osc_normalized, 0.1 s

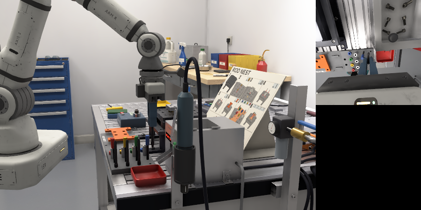R 523 -57 941, 0 0 -100, 34 -94 0, 7. Camera 627 -976 1190, -9 97 -21, 100 9 -1

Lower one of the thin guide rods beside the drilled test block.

[0.042, 0.110, 0.093, 0.000, 0.000, 0.000, 1.00]
